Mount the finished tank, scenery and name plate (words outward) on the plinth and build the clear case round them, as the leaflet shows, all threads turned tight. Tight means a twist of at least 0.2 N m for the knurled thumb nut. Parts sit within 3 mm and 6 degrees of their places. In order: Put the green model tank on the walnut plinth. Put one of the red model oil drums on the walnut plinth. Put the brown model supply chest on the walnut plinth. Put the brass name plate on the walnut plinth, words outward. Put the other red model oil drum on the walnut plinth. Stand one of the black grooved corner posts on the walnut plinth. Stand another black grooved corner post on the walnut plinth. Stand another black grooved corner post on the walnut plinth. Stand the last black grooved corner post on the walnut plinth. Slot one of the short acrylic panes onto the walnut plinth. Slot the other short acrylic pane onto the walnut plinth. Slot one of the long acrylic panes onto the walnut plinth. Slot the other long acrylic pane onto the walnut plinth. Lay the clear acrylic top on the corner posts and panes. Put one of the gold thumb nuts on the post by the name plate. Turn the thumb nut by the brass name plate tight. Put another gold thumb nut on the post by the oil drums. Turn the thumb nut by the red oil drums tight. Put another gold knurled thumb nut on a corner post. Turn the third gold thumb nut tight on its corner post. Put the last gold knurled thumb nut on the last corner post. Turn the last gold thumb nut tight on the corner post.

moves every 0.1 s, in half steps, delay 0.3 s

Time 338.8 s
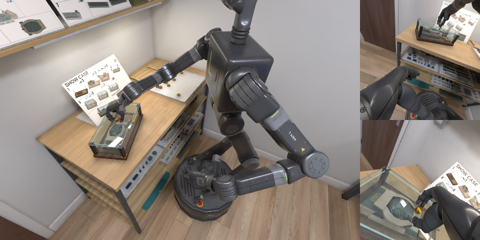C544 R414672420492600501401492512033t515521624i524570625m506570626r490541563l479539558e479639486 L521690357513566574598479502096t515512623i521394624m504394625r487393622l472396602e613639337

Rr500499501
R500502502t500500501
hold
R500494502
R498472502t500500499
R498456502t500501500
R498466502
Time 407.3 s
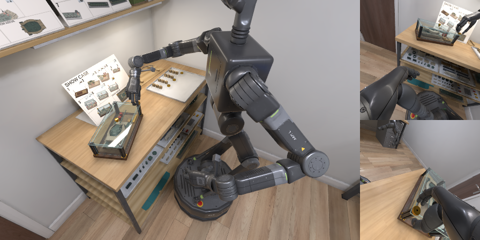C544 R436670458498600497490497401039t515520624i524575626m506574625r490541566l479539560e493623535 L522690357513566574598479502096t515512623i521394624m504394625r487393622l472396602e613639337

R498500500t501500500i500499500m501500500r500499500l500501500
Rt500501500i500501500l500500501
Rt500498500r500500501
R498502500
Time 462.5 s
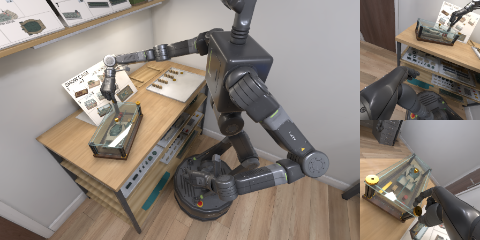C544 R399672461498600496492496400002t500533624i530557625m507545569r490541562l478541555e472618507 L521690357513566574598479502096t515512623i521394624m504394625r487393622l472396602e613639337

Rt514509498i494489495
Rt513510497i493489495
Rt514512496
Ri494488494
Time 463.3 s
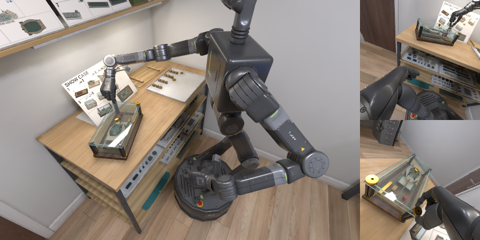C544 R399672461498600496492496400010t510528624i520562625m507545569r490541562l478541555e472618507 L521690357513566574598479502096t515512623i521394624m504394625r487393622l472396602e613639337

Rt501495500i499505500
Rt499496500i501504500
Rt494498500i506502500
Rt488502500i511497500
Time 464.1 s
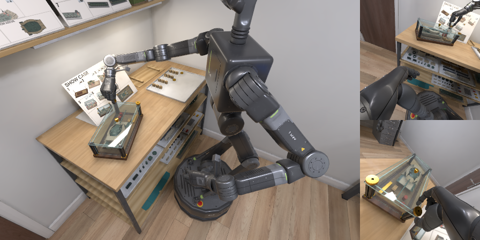C544 R399672461498600496492496400016t506524624i524566625m507545569r490541562l478541555e472618507 L521690357513566574598479502096t515512623i521394624m504394625r487393622l472396602e613639337

Rt511515498i492485496
Rt513509499i494489496
hold
Rt513509498i494489495
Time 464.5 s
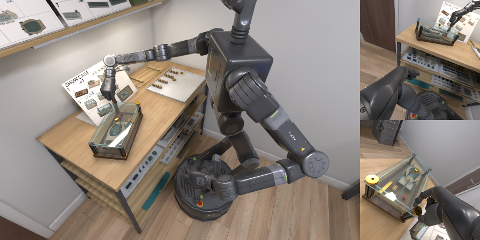C544 R399672461498600496492496400002t501534624i528557625m507545569r490541562l478541555e472618507 L521690357513566574598479502096t515512623i521394624m504394625r487393622l472396602e613639337

Rt513511497i493489495
Rt513512496
Rt514513496i494488495
Rt513514495i495487494
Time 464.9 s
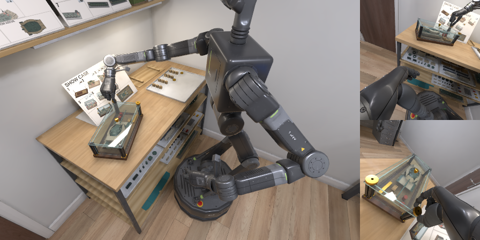C544 R399672461498600496492496400005t504531624i527558625m507545569r490541562l478541555e472618507 L521690357513566574598479502096t515512623i521394624m504394625r487393622l472396602e613639337

Rt512515495i495486494
hold
Rt503500500i498501500
Rt500497500i500504500
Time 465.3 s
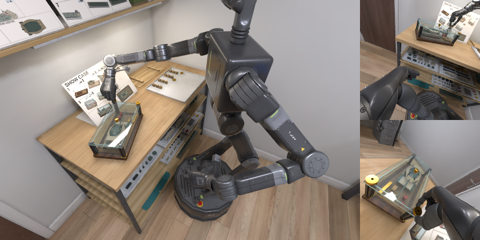C544 R399672461498600496492496400011t511528624i519562626m507545569r490541562l478541555e472618507 L521690357513566574598479502096t515512623i521394624m504394625r487393622l472396602e613639337

Rt499496500i500505500
Rt496497500i504503500
Rt490500500i509499500
Rt486505500i514495500
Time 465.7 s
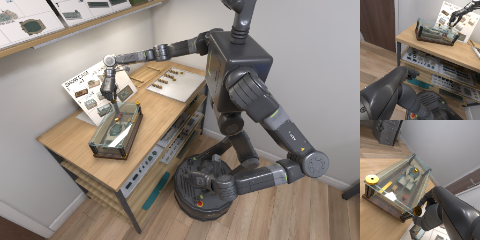C544 R399672461498600496492496400015t515525624i515565625m507545569r490541562l478541555e472618507 L521690357513566574598479502096t515512623i521394624m504394625r487393622l472396602e613639337

Rt487508499i513492499
Rt494509499i505492499
Rt504511499i497489498
Rt511514499i492486496
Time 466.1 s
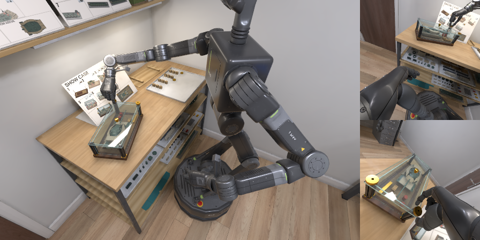C544 R399672461498600496492496400013t503526624i527564626m507545569r490541562l478541555e472618507 L521690357513566574598479502096t515512623i521394624m504394625r487393622l472396602e613639337

Rt513510500
Rt513509499
Ri494490496
Rt513510497i493489495
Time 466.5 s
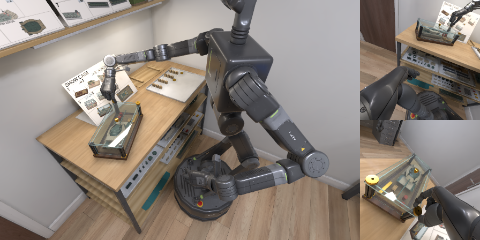C544 R399672461498600496492496400002t501534624i528557625m507545569r490541562l478541555e472618507 L521690357513566574598479502096t515512623i521394624m504394625r487393622l472396602e613639337

Rt513511497i493489495
Rt514512496i494488494
Rt513514495i494487494
Rt512515495
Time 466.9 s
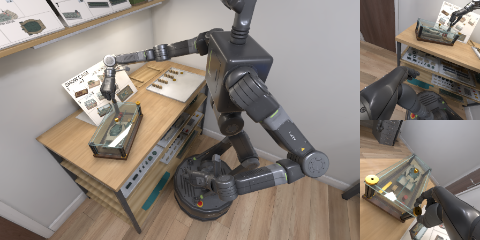C544 R399672461498600496492496400006t505531624i525559625m507545569r490541562l478541555e472618507 L521690357513566574598479502096t515512623i521394624m504394625r487393622l472396602e613639337

Rt510516495i497486495
Rt503500500i497500500
Rt501498500i498503500
Rt501496500i500504500
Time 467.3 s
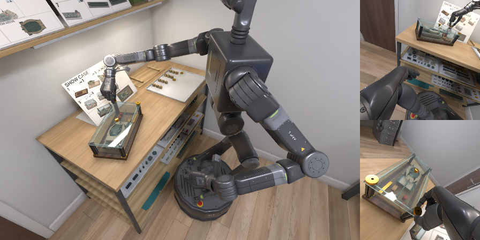C544 R399672461498600496492496400011t513528624i517563625m507545569r490541562l478541555e472618507 L521690357513566574598479502096t515512623i521394624m504394625r487393622l472396602e613639337

Rt498497500i502503500
Rt493499500i507501500
Rt487503500i512497500
Rt486507500i514493500
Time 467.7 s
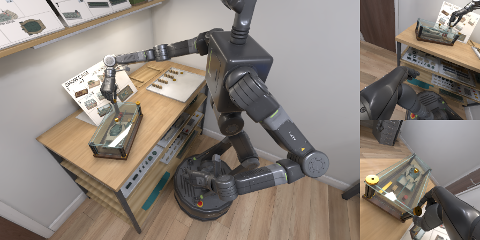C544 R399672461498600496492496400016t515525624i515566625m507545569r490541562l478541555e472618507 L521690357513566574598479502096t515512623i521394624m504394625r487393622l472396602e613639337

Rt491508499i509492499
Rt500510499i501490498
Rt509513498i494487496
Rt512514498i492486495
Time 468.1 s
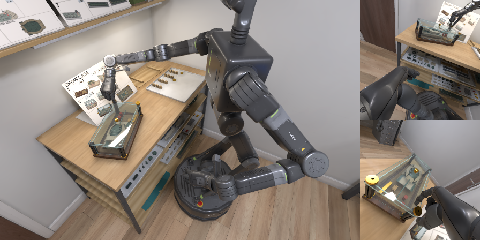C544 R399672461498600496492496400011t501528624i530562626m507545569r490541562l478541555e472618507 L521690357513566574598479502096t515512623i521394624m504394625r487393622l472396602e613639337

R500500500t513509499i493489496
hold
Rt513509498i493490495
Rt513511497
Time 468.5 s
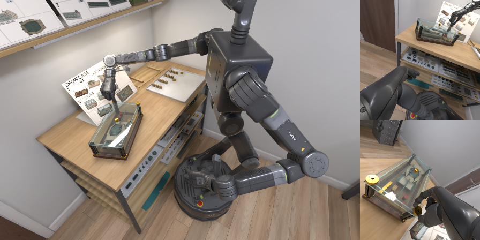C544 R399672461498600496492496400002t502534624i529556625m507545569r490541562l478541555e472618507 L521690357513566574598479502096t515512623i521394624m504394625r487393622l472396602e613639337

Rt513512497i493489495
Rt513514496
Rt513515495i495487495
Ri497486495
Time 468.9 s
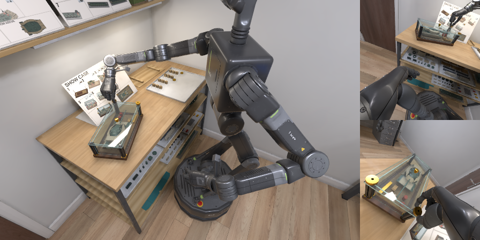C544 R399672461498600496492496400007t505530624i524560625m507545569r490541562l478541555e472618507 L521690357513566574598479502096t515512623i521394624m504394625r487393622l472396602e613639337

Rt510517495
Rt502499500i497501500
Rt501496500i499504500
Rt499496500i500504500
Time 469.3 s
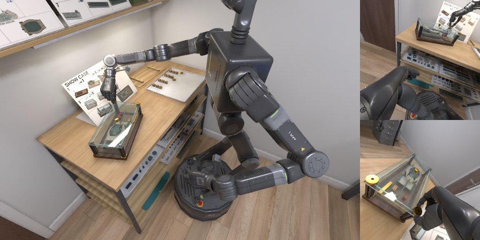C544 R399672461498600496492496400011t513528624i517563625m507545569r490541562l478541555e472618507 L521690357513566574598479502096t515512623i521394624m504394625r487393622l472396602e613639337

Rt495498499i505503499
Rt489501500i510499500
Rt486506500i514495500
Rt488507500i512493500
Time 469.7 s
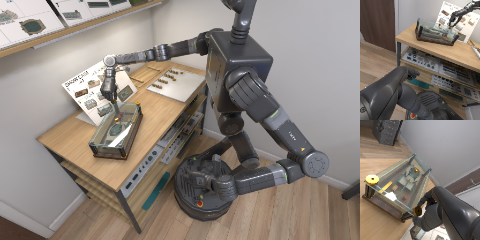C544 R399672461498600496492496400016t514524624i516566625m507545569r490541562l478541555e472618507 L521690357513566574598479502096t515512623i521394624m504394625r487393622l472396602e613639337

Rt496509499i504491499
Rt506512499i496488497
Rt511515498i491485495
Rt513510499i493489496
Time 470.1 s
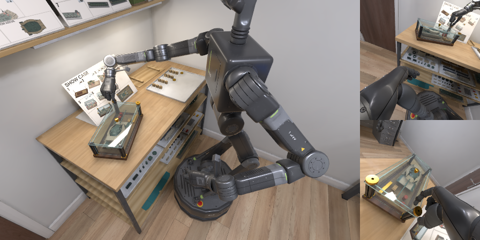C544 R399672461498600496492496400007t499530624i531560625m507545569r490541562l478541555e472618507 L521690357513566574598479502096t515512623i521394624m504394625r487393622l472396602e613639337

Rt513509499
Ri494490496
Rt513510497
Rt513512497i493489495
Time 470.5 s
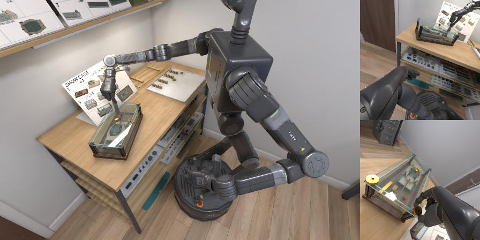C544 R399672461498600496492496400003t502533624i528557625m507545569r490541562l478541555e472618507 L521690357513566574598479502096t515512623i521394624m504394625r487393622l472396602e613639337

Rt513513496
Rt513514495i495487494
Ri496486495
Rt510516495
